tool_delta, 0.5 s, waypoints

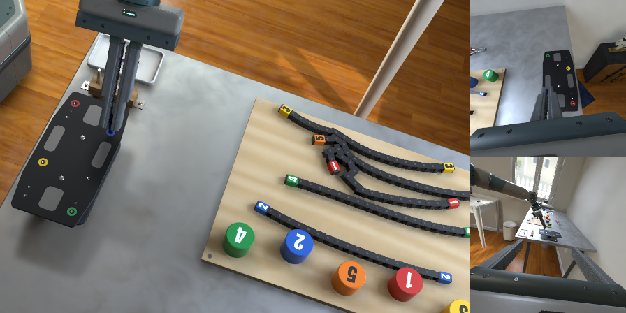R -464 596 704, 87 30 -40, -38 -12 -92, 128. L -24 759 528, -9 82 -56, -98 1 17, 5. Camera 839, 16 83 53, 98 -19 0

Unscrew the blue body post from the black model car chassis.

R500500501 L501501499529500457495
